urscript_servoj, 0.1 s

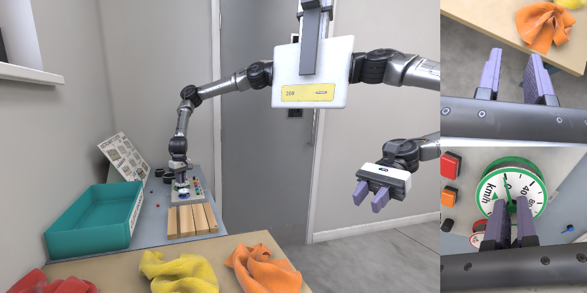R joints 38 76 -84 96 68 -48 130, 340 -508 919, 1 -1 -100, 98 -21 1, 11. L joints 58 59 -101 118 -16 -35 89, 482 205 1055, 75 -43 -50, -50 -87 0, 29. Torso joints 554. Base. Camera 1034 122 1292, -84 -49 -22, -50 87 -1
servoj([0.6658, 1.3232, -1.4673, 1.6781, 1.1932, -0.8328, 2.2768]) # right
rq_move(224) # right
servoj([1.0077, 1.0333, -1.7577, 2.0659, -0.2846, -0.6090, 1.5521]) # left
rq_move(177) # left
set_torso([0.554])
set_base([0.000, 0.000, 0.0000])

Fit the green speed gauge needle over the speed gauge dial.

servoj([0.6662, 1.3233, -1.4674, 1.6784, 1.1964, -0.8354, 2.2747]) # right
rq_move(185) # right
set_base([0.000, 0.000, -0.0003])
